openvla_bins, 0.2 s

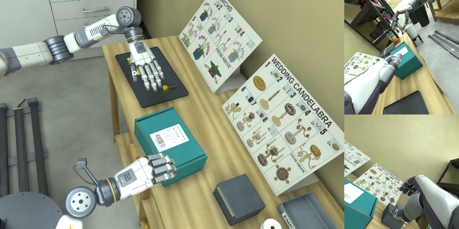R -31 151 778, 62 15 77, 63 -68 -38, 50, tips 16 14 124, 21 79 125, 4 79 125, -13 80 121, -27 82 109. L -120 -133 1069, -3 74 67, -49 -59 64, 29, tips 55 -104 74, 26 -143 97, 4 -153 102, -18 -144 98, -40 -123 85. Base. Camera 1718, 11 -63 -77

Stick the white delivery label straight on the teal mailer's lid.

done
